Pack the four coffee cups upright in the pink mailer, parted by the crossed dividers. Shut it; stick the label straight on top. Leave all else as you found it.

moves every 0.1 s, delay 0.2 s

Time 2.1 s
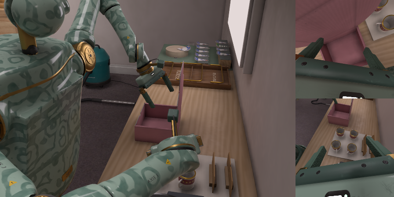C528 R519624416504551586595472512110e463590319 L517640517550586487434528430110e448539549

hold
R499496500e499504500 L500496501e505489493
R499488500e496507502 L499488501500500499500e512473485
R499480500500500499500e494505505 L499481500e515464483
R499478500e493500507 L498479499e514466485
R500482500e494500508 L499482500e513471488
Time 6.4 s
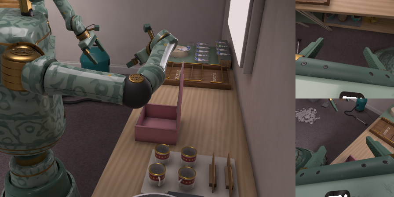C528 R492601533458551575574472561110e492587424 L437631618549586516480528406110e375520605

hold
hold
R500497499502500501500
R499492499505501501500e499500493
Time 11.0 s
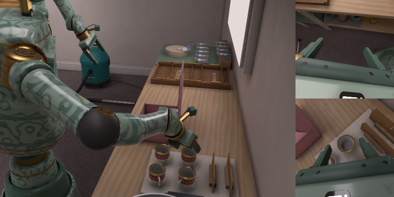C528 R539660465542577549576500435076e474591385 L437631618549586516480529406110e375520605

hold
R504511504
R507523508
R505524506
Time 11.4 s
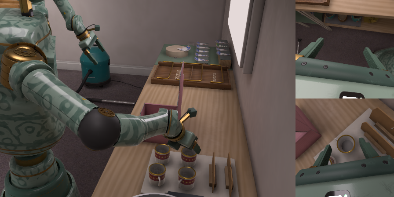C528 R539662465542577548576500435076e475592386 L437630618549586516480529406110e375520605

R502518502
R500509500
hold
hold
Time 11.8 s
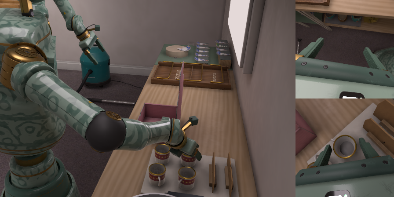C528 R541671467542577548576500435076e476597390 L437631618549586516480529406110e375520605

R500499500500500500474
R500500500
hold
hold
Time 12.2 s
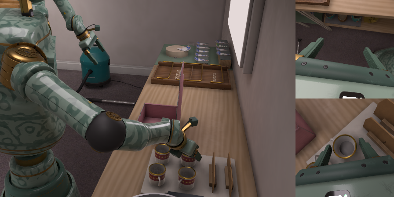C528 R541671467542577548576500434057e477597390 L437631618549586516480529406110e375520605

hold
R500500500500500500492
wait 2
R500479500
R499457500
R494449502500501500500
R486453504500502500500
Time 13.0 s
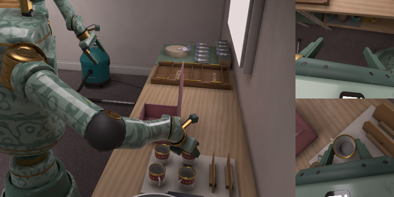C528 R541662467542577548575500434056e476592387 L438631618549586516480529406110e375520605

R473468507500505500500
R461482511500508500500
R457493517501510500500
R460499523501512500500
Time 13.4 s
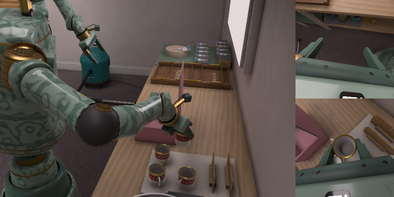C528 R530648470545577545570500429056e473588382 L437631618549586516480529406110e375520605

R468500533500514499500e518513526
R477501540500516499500e527515542
R484502544501516500500
R489502546501516500500
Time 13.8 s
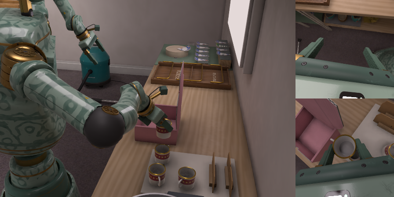C528 R515648483554577535555500416056e480593393 L437631618549586516480529406110e375520605

R493501547500517500500
R495501548500517500500
R496501548500516500500
R497501547500516499500
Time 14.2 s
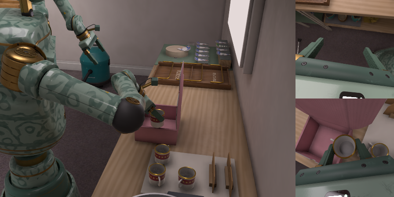C528 R512650504560577520532500405056e489601421 L437631618549586516480529406110e375520605

R496502547501516499500
R496502547501515500500
R496502547500515500500
R496501544500515499500
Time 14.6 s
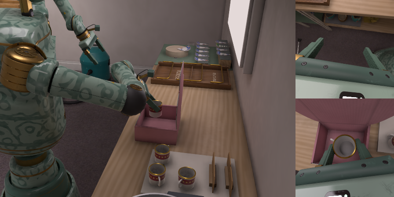C528 R510651525564577505508500400056e487604450 L437631618549586516480529406110e375520605

R497500528501509499500
hold
R501500499
hold
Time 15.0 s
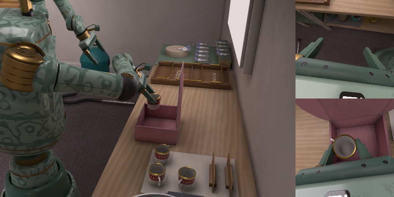C528 R509651537564577496494500400056e481604467 L437631618549586516480528406110e375520605

R503501500
R520505498
R537512496
R538520496
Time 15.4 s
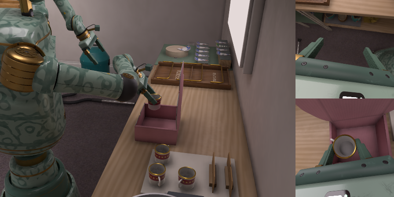C528 R513652537564577496494500400056e481604467 L437631618549586516480528406110e375520605

R529527497500499500500
R516534498
R504536499
R500530499
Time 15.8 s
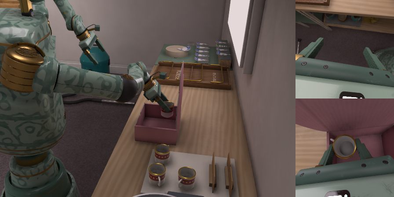C528 R526664536564577496495500400056e479607468 L437631618549586516480529406110e375520605

R499522500500499500510
R499512500500500500509
hold
hold
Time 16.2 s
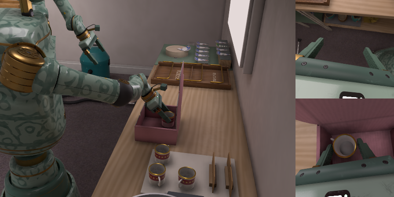C528 R526674536564577497495500400065e476611470 L437631618549586516480529406110e375520605

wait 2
R499483500
R498465499e513484491
R495456496e516480487
R491457491500499501500
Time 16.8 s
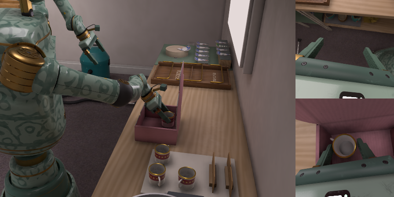C528 R525669536564577497495500400065e479608468 L437631618549586516480528406110e375520605

R490467477500497501500
R490481461500496502500
R490492452500495502500
R491498449499495502511
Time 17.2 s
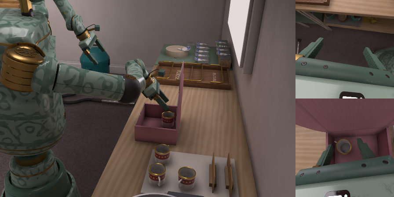C528 R522654529564577499498500400065e486603454 L437631618549586515480528406110e375520605

R491500450499495502500
R491500450499495502500
R491500450499495502500
R491500450500495502500
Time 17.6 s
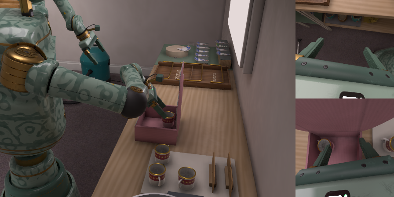C528 R518652507561579504506500400076e489603430 L437631618549586516480528406110e375520605

R490500450500495503500
R490500449499495503500
R491502450499494502500
R493505454499495502500
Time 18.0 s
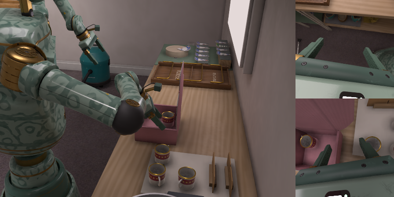C528 R514652486559581509514501401076e484600406 L437631618549586516480528406110e375520605

R498515468499497502500
R504523485
R504517495500499500500
hold
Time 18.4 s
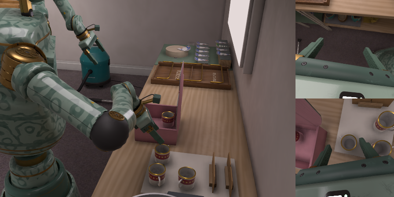C528 R512657470556582512521500402076e477599392 L437630618549586516480529406110e375520605

R500500499
hold
R501502501
R505513501
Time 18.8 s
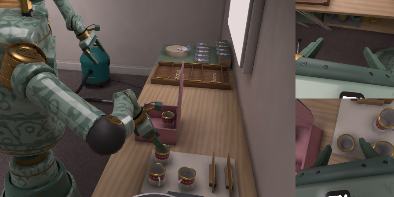C528 R513660469556582512521500402076e476600391 L437630618549586516480529406110e375520605

R509525501
R508526501
R504521500
R501511500
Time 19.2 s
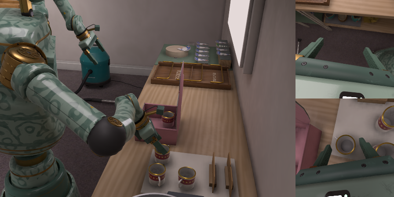C528 R516667469556582512521500402076e476603393 L437631618549586516480529406110e375520605

hold
hold
R499499500500500500474
hold
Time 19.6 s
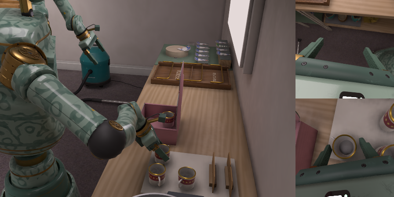C528 R517672469556582512521500402076e476605394 L437631618549586516480529406110e375520605

R500500500
hold
hold
R500500500500500500492
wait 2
R500477500e504487497
R500454502500501500500e507477496
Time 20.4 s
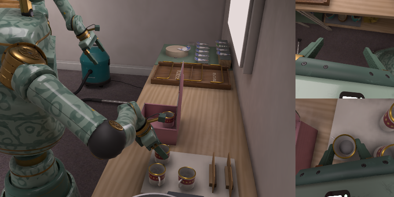C528 R517671469556582512521500402056e476605394 L437631618549586516480529406110e375520605

R498446509500504500500e511478505
R496453520500508500500e518485521
R493472534500513500500e525495544
R490489546500517500500
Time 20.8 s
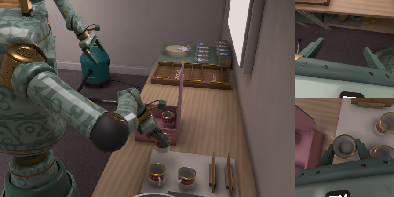C528 R516654472556582510517501401056e481597397 L437630618549586516480529406110e375520605

R489498551500519499500
R488501552500519499500
R487502552500519500500
R487502550500519500500
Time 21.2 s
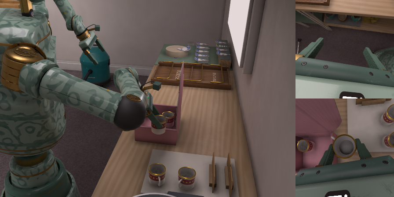C528 R512650492557582495491500400056e490598427 L437631618549586516480529406110e375520605

R487502550501519500500
R487502548501518500500
R491501529501510500500
R496500509501503499500
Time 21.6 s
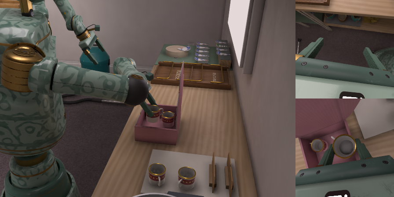C528 R506651514553582478462499407056e487596458 L437631618549586516480529406110e375520605

hold
hold
R500499500
hold
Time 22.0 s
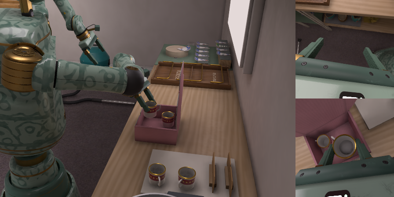C528 R505651518552582475457500410056e486596461 L437630618549586516480529406110e375520605

R509502497
R524506492
R533510489
R536513488
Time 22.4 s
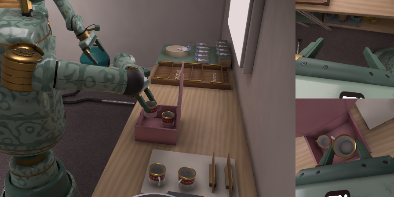C528 R508652518552582475457500410056e487597459 L437631618549586516480529406110e375520605

R527518491
R514526495
R504531498
R500531500
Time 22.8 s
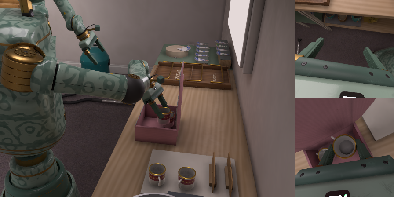C528 R521659514552582475457500410056e486603456 L437631618549586516480529406110e375520605

R499526500
R499519500
R499512500500500500510
R499505500500500501509
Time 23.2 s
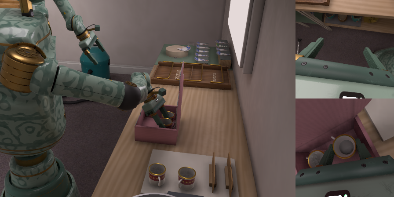C528 R521672514552582476457500410056e483609458 L437631618549586516480529406110e375520605

hold
hold
hold
hold
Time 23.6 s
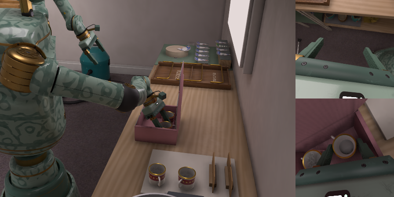C528 R521674514551582475457500410065e482609458 L437631618549586516480529406110e375520605

R499482500
R498463499500499499500
R495455495500497500500
R493456488500495500500
R495469473500490500500
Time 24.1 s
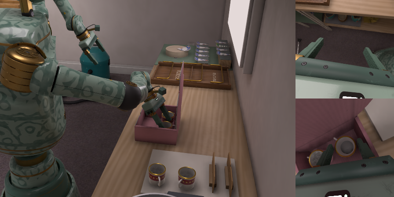C528 R521664513552582476458500409065e486604454 L437631618549586516480528406110e375520605

R499484459499485500500
R502494451499482500500
R502499450500481501500
R502500451500482501500
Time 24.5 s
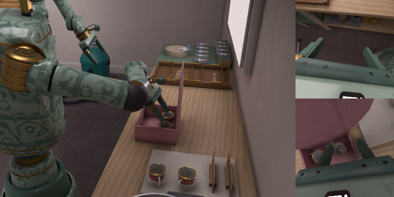C528 R519652500556582486475500403065e490600432 L437631618549586516480528406110e375520605

R504499451499482500500
R506499450499482500500
R506500451500482500500
R508500451500481501500
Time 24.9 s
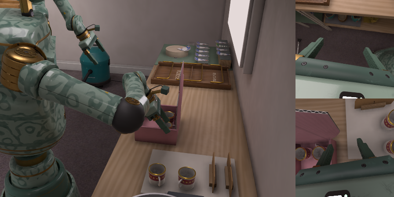C528 R521652479557582502503500400065e484598402 L437631618549586516480528406110e375520605

R510500451499481501511
R511500451499482500500
R511501451500482500500
R511502451500481501500
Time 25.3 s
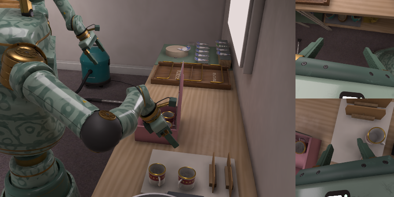C528 R525652457554582517530500405076e469591379 L437631618549586516480528406110e375520605

R512505455500482501500
R512514471500488500500
R511522488500493499500
R506517498
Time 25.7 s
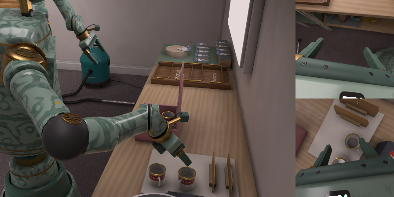C528 R531654437548582531553500415076e458586369 L437630618549586516480529406110e375520605

hold
R499500500
hold
hold
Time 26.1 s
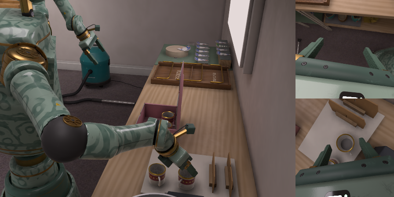C528 R533660436547582533557500418076e459588370 L437631618549586516480529406110e375520605

hold
hold
R500500500
hold
hold
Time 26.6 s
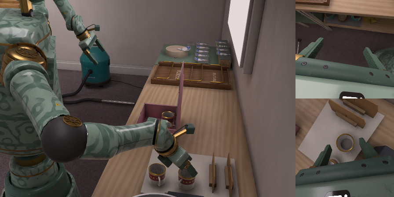C528 R533660436547582532557500418076e459588370 L437631618549586516480529406110e375520605

hold
R504513504
R508526507
R507527506e513510512
R504519503
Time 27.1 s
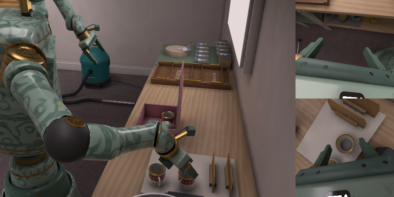C528 R535666438547582532557500418076e462591373 L437631618549586516480529406110e375520605

R501509501500500500500
hold
hold
R500500500500500500474
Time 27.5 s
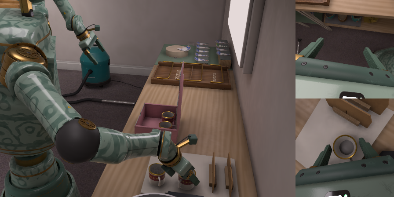C528 R536671438547582532557500418076e464592375 L437631618549586516480529406110e375520605

hold
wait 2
R499500500500500500493
hold
hold
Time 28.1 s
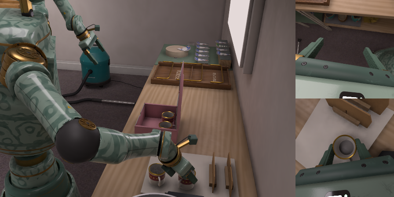C528 R536671438547582532557500418056e464592375 L437631618549586516480529406110e375520605

R500478500
R499456501
R497447506500501500500
R493452514500502500500
